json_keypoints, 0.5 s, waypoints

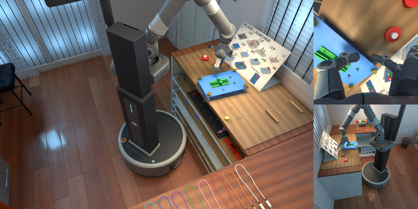R 422 -320 898, 2 1 -100, 99 11 2, 31, tips 0 -28 158, 30 122 160, 0 26 160, -30 124 158. Base. Camera -793 -794 1955, 49 44 -76, 62 -78 -5
{"arm": {"points": [419.8, -321.7, 1018.0, 397.2, -323.3, 897.5, 447.7, -317.7, 898.7], "thumb": [0.0, -28.4, 158.0], "index": [30.3, 121.9, 159.6], "middle": [0.0, 25.8, 159.8], "ring": [-30.3, 123.7, 157.8]}, "base": [0.0, 0.0, 0.000]}

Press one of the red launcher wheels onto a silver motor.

{"arm": {"points": [512.6, -264.1, 982.7, 492.7, -278.9, 862.6, 533.1, -247.6, 862.9], "thumb": [0.0, -28.2, 158.2], "index": [30.3, 124.9, 156.6], "middle": [0.0, 26.7, 159.9], "ring": [-30.3, 124.9, 157.5]}, "base": [-0.3, 0.0, 0.000]}
